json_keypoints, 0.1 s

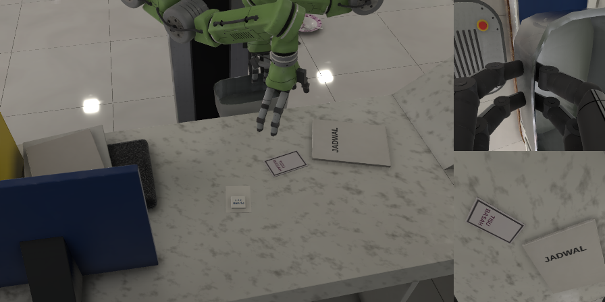R 431 108 881, 7 7 -99, -74 67 -1, 126, tips 18 -93 133, 18 93 134, -18 93 134, -18 -93 134. L 158 117 768, 36 -2 -93, 93 -6 36, 0, tips 18 3 145, 18 -12 145, -18 -9 145, -18 4 145. Camera 1248 -201 1663, -67 13 -73, 19 98 0
{"right": {"points": [421.9, 99.7, 1000.7, 484.6, 59.0, 881.7, 376.7, 157.5, 880.9], "thumb": [18.4, -93.3, 133.4], "index": [18.4, 92.6, 134.2], "middle": [-18.4, 92.6, 134.2], "ring": [-18.4, -92.6, 134.2]}, "left": {"points": [115.7, 118.7, 880.1, 167.8, 116.2, 771.6, 149.1, 117.5, 764.4], "thumb": [18.1, 3.0, 144.9], "index": [18.4, -11.7, 144.5], "middle": [-18.4, -8.7, 145.2], "ring": [-18.4, 4.3, 145.1]}}

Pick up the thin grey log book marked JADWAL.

{"right": {"points": [436.5, 157.5, 987.5, 502.7, 125.3, 867.8, 379.2, 203.4, 867.7], "thumb": [18.4, -93.2, 133.5], "index": [18.4, 92.9, 134.6], "middle": [-18.4, 92.9, 134.6], "ring": [-18.4, -92.9, 134.6]}, "left": {"points": [119.3, 119.2, 849.2, 171.8, 116.1, 740.8, 153.2, 117.3, 733.6], "thumb": [19.0, -25.1, 124.9], "index": [18.4, 29.1, 115.7], "middle": [-18.4, 32.7, 112.4], "ring": [-18.4, -36.0, 110.4]}}
